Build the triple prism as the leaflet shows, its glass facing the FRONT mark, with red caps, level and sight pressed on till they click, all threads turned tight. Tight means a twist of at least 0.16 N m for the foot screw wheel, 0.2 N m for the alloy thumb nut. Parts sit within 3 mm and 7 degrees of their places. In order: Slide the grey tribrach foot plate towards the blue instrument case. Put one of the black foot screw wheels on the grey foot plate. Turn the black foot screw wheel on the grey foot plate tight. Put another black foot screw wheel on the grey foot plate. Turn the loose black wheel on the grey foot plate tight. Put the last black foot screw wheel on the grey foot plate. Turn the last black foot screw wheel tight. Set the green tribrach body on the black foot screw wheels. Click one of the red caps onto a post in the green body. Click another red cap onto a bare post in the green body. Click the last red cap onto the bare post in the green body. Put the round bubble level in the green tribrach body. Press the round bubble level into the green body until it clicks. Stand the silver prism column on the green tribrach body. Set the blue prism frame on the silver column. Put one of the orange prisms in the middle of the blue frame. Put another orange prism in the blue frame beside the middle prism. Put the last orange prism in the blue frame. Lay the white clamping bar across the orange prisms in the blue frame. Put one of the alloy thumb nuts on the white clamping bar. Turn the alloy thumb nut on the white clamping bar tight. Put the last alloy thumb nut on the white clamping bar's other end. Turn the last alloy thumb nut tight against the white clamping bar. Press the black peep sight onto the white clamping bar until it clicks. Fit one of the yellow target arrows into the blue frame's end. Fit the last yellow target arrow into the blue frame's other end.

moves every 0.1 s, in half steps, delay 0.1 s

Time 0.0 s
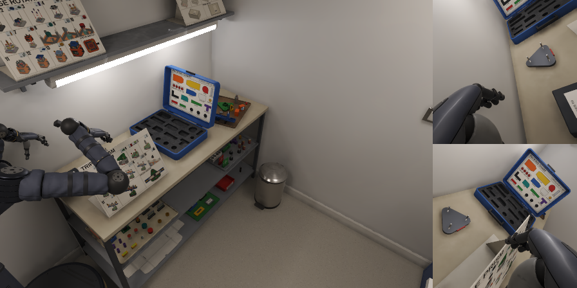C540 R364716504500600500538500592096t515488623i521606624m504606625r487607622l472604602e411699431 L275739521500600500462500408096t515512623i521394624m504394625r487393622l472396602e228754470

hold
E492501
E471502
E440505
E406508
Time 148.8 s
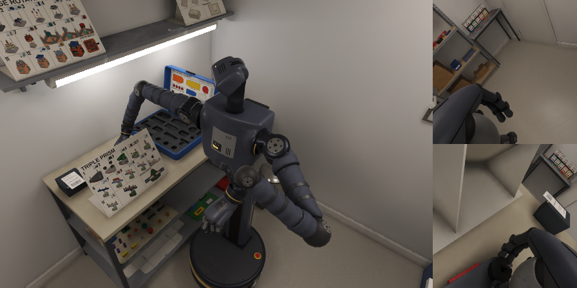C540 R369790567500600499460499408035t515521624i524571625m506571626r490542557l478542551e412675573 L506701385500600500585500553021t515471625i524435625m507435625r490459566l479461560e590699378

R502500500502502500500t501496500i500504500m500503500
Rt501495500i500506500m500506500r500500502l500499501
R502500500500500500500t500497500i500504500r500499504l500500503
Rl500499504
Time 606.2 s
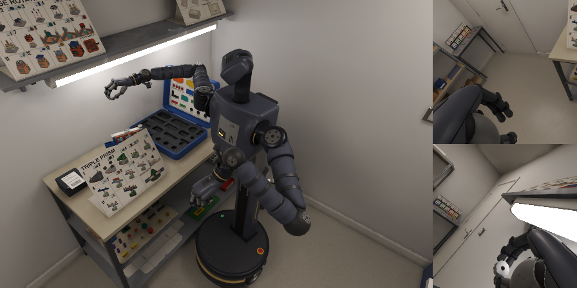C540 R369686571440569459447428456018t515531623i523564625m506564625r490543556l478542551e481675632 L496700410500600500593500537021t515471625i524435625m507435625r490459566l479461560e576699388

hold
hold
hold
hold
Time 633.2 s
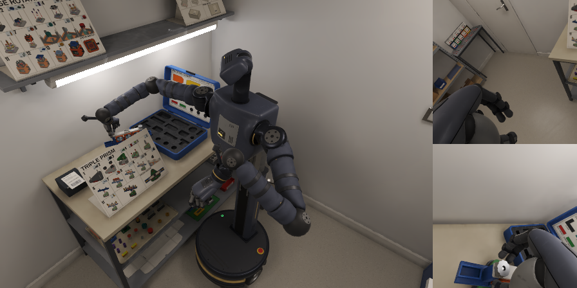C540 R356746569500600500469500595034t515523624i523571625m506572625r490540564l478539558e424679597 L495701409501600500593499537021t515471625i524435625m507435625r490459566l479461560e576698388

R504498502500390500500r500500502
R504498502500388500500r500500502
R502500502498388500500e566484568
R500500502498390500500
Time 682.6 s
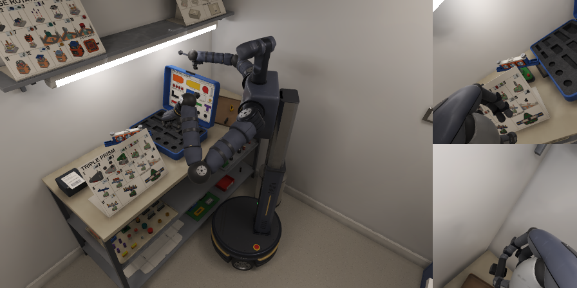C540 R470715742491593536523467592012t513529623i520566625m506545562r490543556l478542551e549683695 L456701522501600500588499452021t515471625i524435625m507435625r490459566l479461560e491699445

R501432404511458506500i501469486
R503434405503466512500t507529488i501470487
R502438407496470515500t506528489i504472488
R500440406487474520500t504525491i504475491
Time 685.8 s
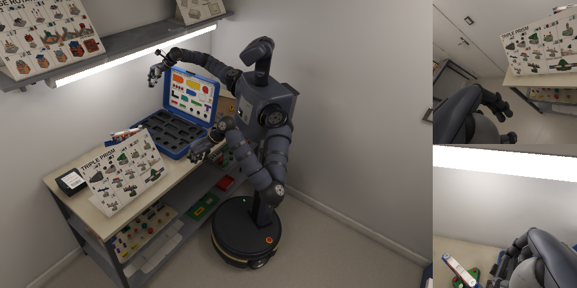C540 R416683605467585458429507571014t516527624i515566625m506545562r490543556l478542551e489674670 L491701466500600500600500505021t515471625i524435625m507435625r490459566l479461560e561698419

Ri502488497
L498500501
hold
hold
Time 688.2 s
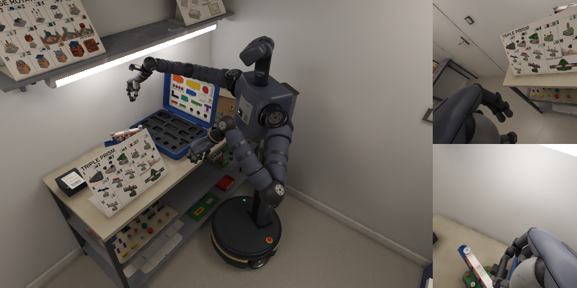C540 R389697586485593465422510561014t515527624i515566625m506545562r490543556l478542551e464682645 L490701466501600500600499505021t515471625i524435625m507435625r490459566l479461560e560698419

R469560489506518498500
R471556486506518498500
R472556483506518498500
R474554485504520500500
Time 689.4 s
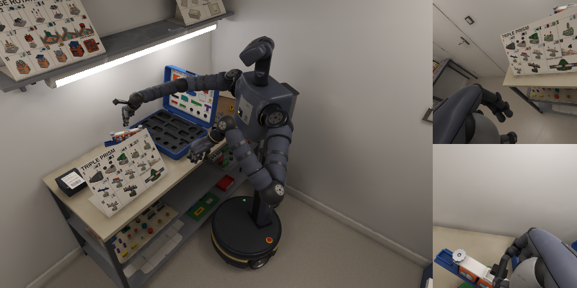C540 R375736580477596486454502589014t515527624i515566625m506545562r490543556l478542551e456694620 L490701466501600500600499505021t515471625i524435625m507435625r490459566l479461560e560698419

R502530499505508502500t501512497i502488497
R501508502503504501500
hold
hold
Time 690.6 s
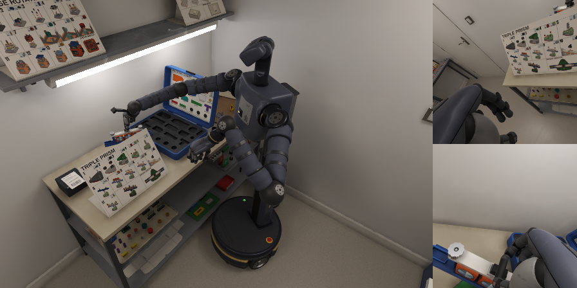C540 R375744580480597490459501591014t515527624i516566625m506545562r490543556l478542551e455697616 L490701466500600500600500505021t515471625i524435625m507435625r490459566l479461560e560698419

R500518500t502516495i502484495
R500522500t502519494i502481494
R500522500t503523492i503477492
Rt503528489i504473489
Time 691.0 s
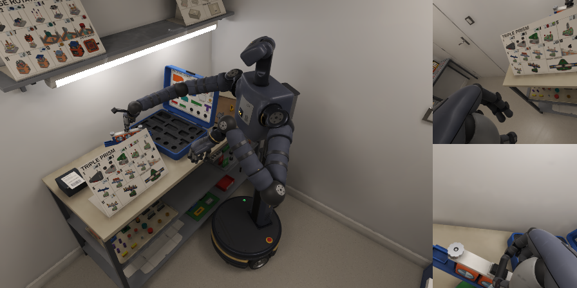C540 R376744580479597490459500591013t515528624i516566624m506545562r490543556l478542551e456698616 L491701466500600500600500505021t515471625i524435625m507435625r490459566l479461560e560698419

R500514500t504532487i505469486
R500506500t503534485i504467484
R498498501t503535484i502465483
R498494501t505534485i504467484
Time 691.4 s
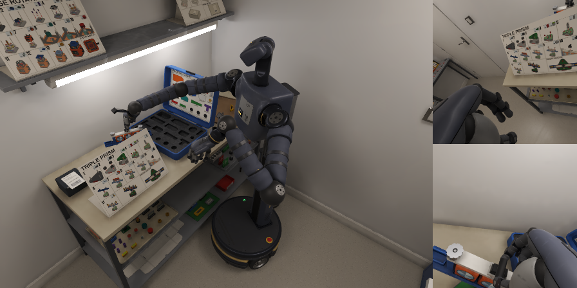C540 R375744580480598490459500591012t514529623i516565624m506545562r490543556l478542551e455697616 L490701466501600500600499505021t515471625i524435625m507435625r490459566l479461560e560698419

R500492500t505531487i504469487
Rt505525491i503476491r500501499
Rt504521493i501479493
Rt504522493i501478492
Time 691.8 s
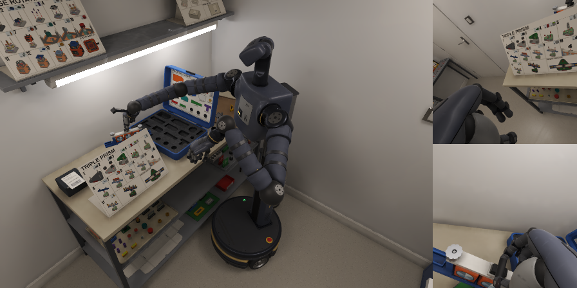C540 R375744580481598490459501591012t514529624i518566625m506545562r490543555l478542551e455697616 L490701466501600500600499505021t515471625i524435625m507435625r490459566l479461560e560698419

Rt505524491i501476490
Ri503477491
Rt504522493i503479493
hold
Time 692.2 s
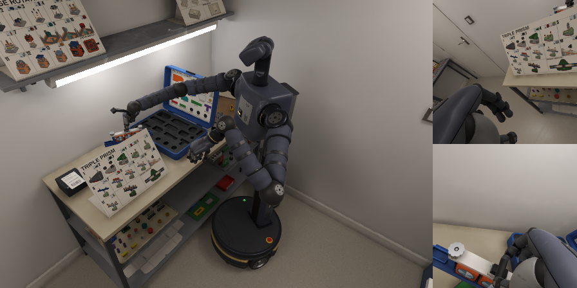C540 R375744580481598490459501591012t515528624i515566624m506545562r490543555l478542551e455697616 L490701466501600500600499505021t515471625i524435625m507435625r490459566l479461560e560698419

Rt504518495i503483495
Rt501507498i500493498
Rt499500500i499500500
Rt500499500i500502500
Rt500498500i500503500
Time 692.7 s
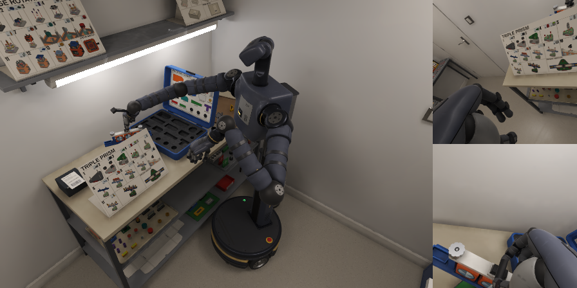C540 R375743580480598490459501591016t514525624i515568625m506545562r490543555l478542551e455697616 L490701466501600500600499505021t515471625i524435625m507435625r490459566l479461560e560698419

Rt500497499i500503499
Rt501493500i500507500m500499505r500499502l500499501
Rt501493500i500507501m500499506r500498506l501498505
Rt501496501i500504501m500500506r500496506l500498504
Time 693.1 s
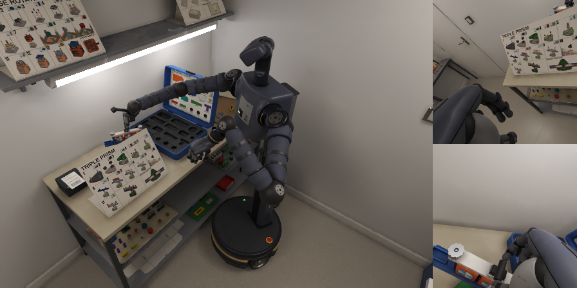C540 R375743580480598490459501591025t515519624i515575625m506544566r490542557l478541552e455697616 L490701466501600500600499505021t515471625i524435625m507435625r490459566l479461560e560698419

Rt500499500m500500506r500498506l501498504
Ri500499500m500500505r500500504l500499504
Ri500499500m500499505r500501503
Rr500500502l500501503
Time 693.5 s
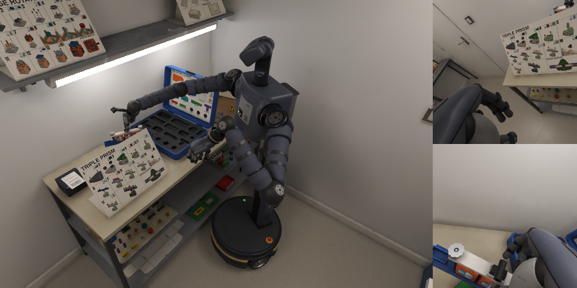C540 R375743580480598490459501591026t515518624i515575625m506544573r490541564l478539558e455697616 L490701466501600500600499505021t515471625i524435625m507435625r490459566l479461560e560698419

Rr500500502l501500502
R500498500
R500484500r500500501
R502466499t500503500i500496500
R503454501504488500500t500511500i500489500
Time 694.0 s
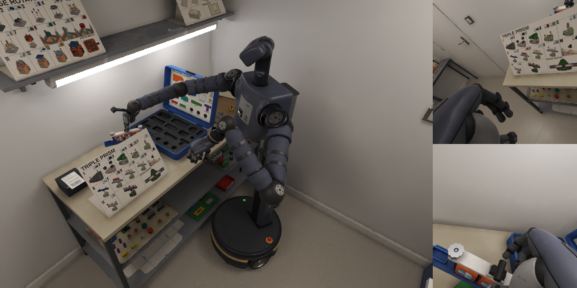C540 R375742580480598490459501591026t515518624i515575625m506543574r490541566l479539560e455697616 L490701466501600500600499505021t515471625i524435625m507435625r490459566l479461560e560698419

R503450503509476501500t500509499i501491499m500500499r500500499l500500499e501474528
R507436506512464504500t500501500i500498500m500501500r499500500l500501500e503466544
R511424511516454502500t500502500i500497500
R516426519516456502500m500500501r500500501
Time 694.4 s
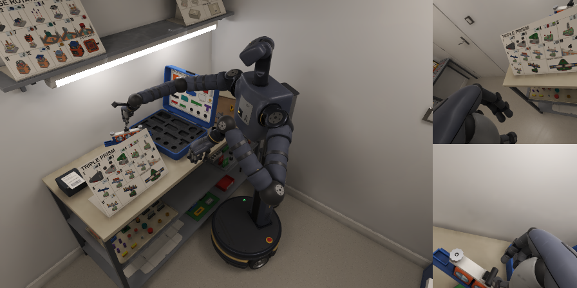C540 R376731580480598493445495583013t515527624i516566625m506543574r490540565l479539559e455691622 L490701466501600500600499505021t515471625i524435625m507435625r490459566l479461560e560698419

R522434523513460501500
R529438529512464497500t500503500i500495499l500499500
R534440536511466495500t502517495i503482494m500500497r500500498l500500498
R539440538507470497500t500502499i500497499m500500499r500500499l500499500
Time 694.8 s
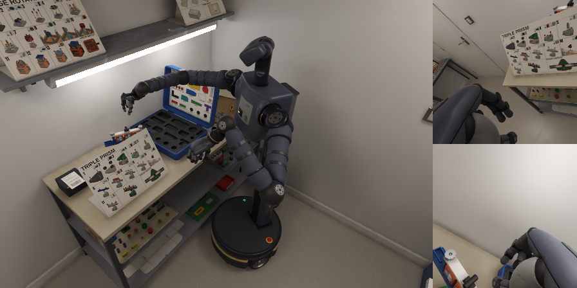C540 R381716585482598498422487562011t515528624i515564625m506543575r490540566l479540560e459685634 L490701466501600500600499505021t515471625i524435625m507435625r490459566l479461560e560698419

R544440538505474496500t500509498i501492498m500500498r500500498l500500498
R546438538500478496500t499492503i498511504m500500502r500500501l500500501
R547440535498480496500i499508502
R556438536495482498500e540472555
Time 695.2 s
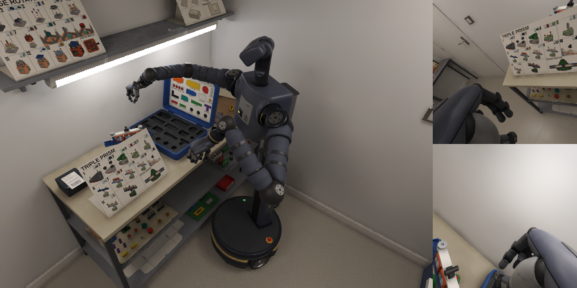C540 R390703594484599498411487544000t516536623i516555624m506543573r490540565l478539558e465680647 L490701466501600500600499505021t515471625i524435625m507435625r490459566l479461560e560698419

R563436537490484497500e551472561
R566444540488486498500
R565460538488490498500
R565476538487494499500
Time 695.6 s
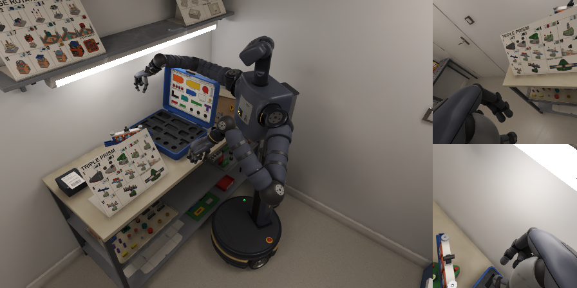C540 R403690601486599491406490534009t515530625i516563625m506544575r490540566l478539560e476675660 L490701466501600500600499505021t515471625i524435625m507435625r490459566l479461560e560698419

R563484537485496500500
R557490533485498500500
R548496528487500499500
R528500517
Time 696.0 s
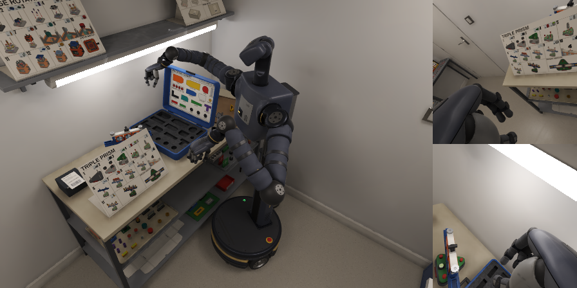C540 R417686609486597479405493532009t515530625i516563625m506544575r490540566l478539560e494672673 L490701467501600500600499505021t515471625i524435625m507435625r490459566l479461560e560698419

R510500504497500499500
R499500498
hold
hold
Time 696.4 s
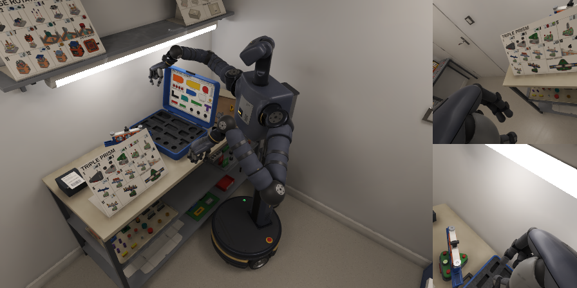C540 R420686610486596477405494532009t515530625i516563625m506544575r490540566l478539560e495672674 L490701466501600500600499505021t515471625i524435625m507435625r490459566l479461560e560698419

hold
R501498502
R501498502
hold
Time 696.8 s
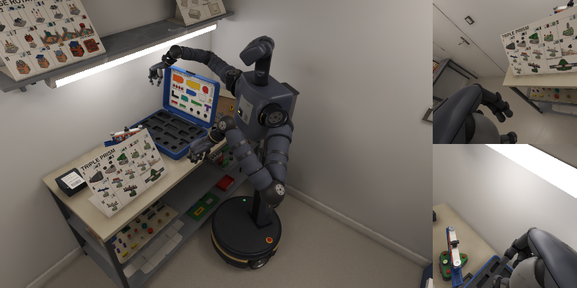C540 R420686611486596477405494532009t515530625i516563625m506544575r490540566l478539560e495672674 L490701467500600500600500505021t515471625i524435625m507435625r490459566l479461560e560698419

hold
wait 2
Rt500499500i500502501
Rt499492501i500512502m499500509
Rt499477502i501525502m498507529
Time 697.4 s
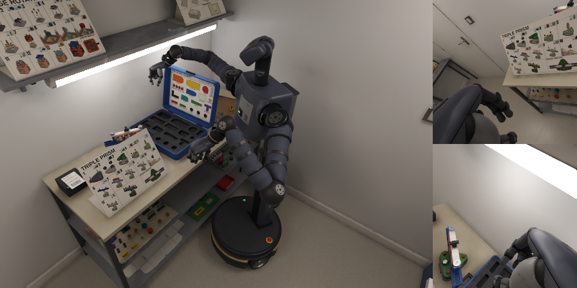C540 R420686611486596477405494532010t515529625i516565626m506544575r490540566l478539560e495672674 L490701466501600500600499505021t515471625i524435625m507435625r490459566l479461560e560698419

Rt500465500i504534500m497541547
Rt501467497i507530497m498554539
Rt501479496i506518496m501551520
Ri505507498m503529503
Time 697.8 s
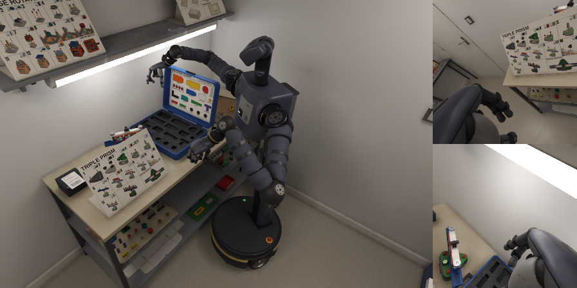C540 R420686611486596477405494532085t515494625i520600626m503586624r490540566l478539560e495672674 L490701466501600500600499505021t515471625i524435625m507435625r490459566l479461560e560698419

Rm503514500
Rm501506500
hold
hold
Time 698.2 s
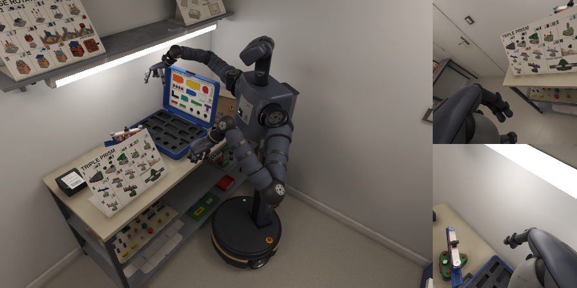C540 R420686611486596477405494532096t515488623i524604625m506607625r490540566l478539560e495672674 L490701466501600500600499505021t515471625i524435625m507435625r490459566l479461560e560698419

B500500497
B500500488
B500500476
R500500504 L499500503 B500500463
R501502506 B500500452
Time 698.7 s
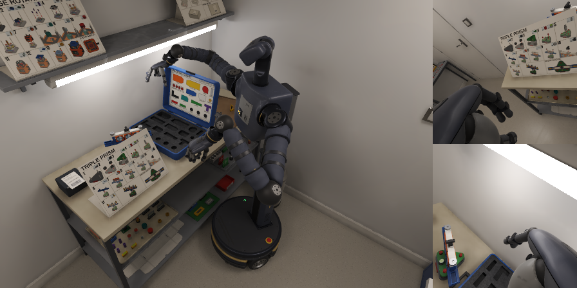C540 R422686615486596478406494535096t515488623i524604625m506607625r490540566l478539560e499672676 L487701469500600500600500501021t515471625i524435625m507435625r490459566l479461560e556698420

B500500443
R502500504 L500498504 B500500436
B500500429
L500500500 B500500424
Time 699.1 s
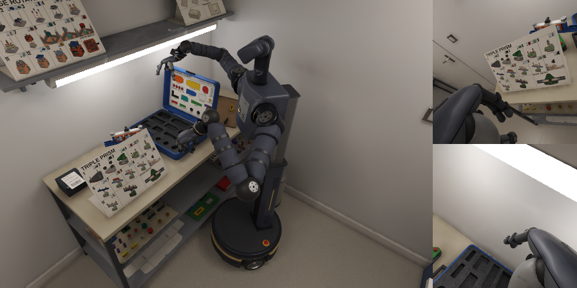C540 R434686639482596480413494550096t515488623i524604625m506607625r490540566l478539560e520672686 L474701484501600500599499485021t515471625i524435625m507435625r490459566l479461560e534698424

R501500502 B500500422
B500500422
B500500423
B500500426
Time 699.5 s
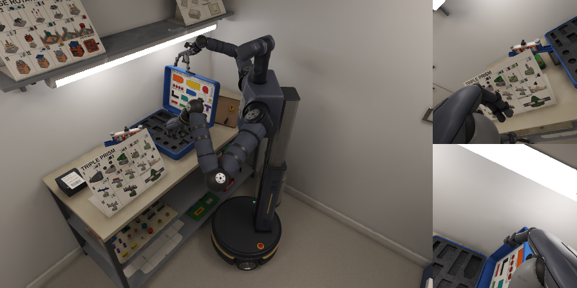C540 R460686672478596485429494570096t515488623i524604625m506607625r490540566l478539560e560672696 L459701512501600500592499460021t515471625i524435625m507435625r490459566l479461560e498698441

B500500431
B500500439
B500500448
R499498497 B500500458
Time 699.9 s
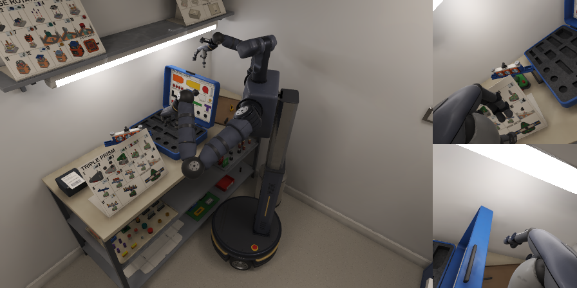C540 R485686692475596490444494583096t515488623i524604625m506607625r490540566l478539560e586672695 L453701535501600500582499443021t515471625i524435625m507435625r490459566l479461560e478698456

R497498496 B500500469
L499500497 B500500481
L500500496
R497500496
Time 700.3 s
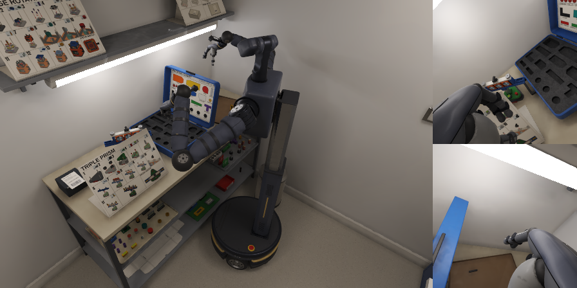C540 R496686698474596492451494587096t515488623i524604625m506607625r490540566l478539560e595672694 L451701544500600500577499437021t515471625i524435625m507435625r490459566l479461560e472698462

hold
hold
hold
hold
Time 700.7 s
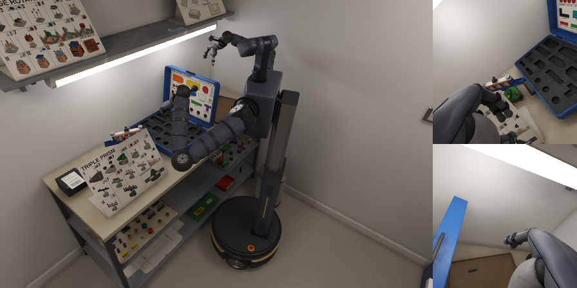C540 R496686698474596492451494587096t515488623i524604625m506607625r490540566l478539560e594672694 L451701544501600500577499437021t515471625i524435625m507435625r490459566l479461560e472698462

hold
hold
hold
hold
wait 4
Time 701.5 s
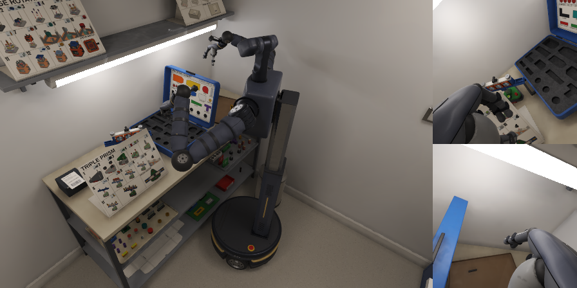C540 R496686698474596492451494587096t515488623i524604625m506607625r490540566l478539560e594672694 L452701544500600500577499437021t515471625i524435625m507435625r490459566l479461560e472698462

R502514514499504497500t500509502i500496501m500496500
R505532531499508493500t500517502i500488501m500488500
R508556553502512487500t500516501m500488500
R513574570501518485500t500511500i500494499m500488500
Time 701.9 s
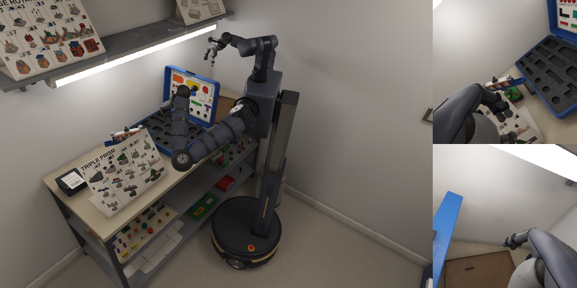C540 R497692704479598493455496589077t515502625i524593627m506597625r490540566l478539560e595672694 L452701544500600500577500437021t515471625i524435625m507435625r490459566l479461560e472698462

R515584579501520485500t500509500i500494499m500488500
R517586579501520485500t500514500i500491499m500488500
R517582575502520486500t500513500i500490500m500488500
R517578570503518488500t500510500i500489500m500488500
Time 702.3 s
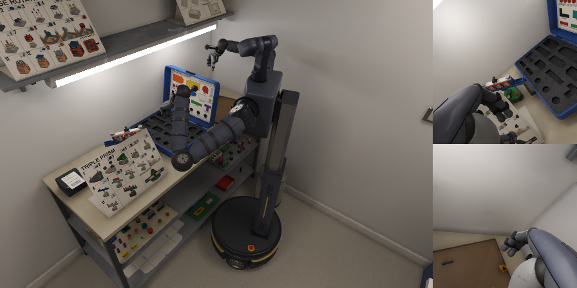C540 R501711721490599496469501595052t515516625i524584625m506582625r490540566l478539560e594674694 L452701544500600500577500437021t515471625i524435625m507435625r490459566l479461560e472698462

R515574565502516492500t500509500i500488500m500488500
R514568562501516494500t500509500i500488500m500488500
R515566561503516495500t500509500i500487500m500489500
R515566561504516495500t500504498i500497499m500497499
